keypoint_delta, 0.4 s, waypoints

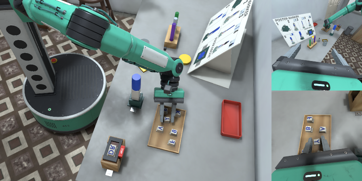R 134 899 482, -3 76 -65, -100 0 3, 31. L 58 567 1219, 31 45 -84, -94 4 -33, 110. Base. Camera 931, 1 83 56, 100 -1 0

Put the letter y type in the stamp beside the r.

R501495500477500500521500498 L500500500500500499500500499 B501500500
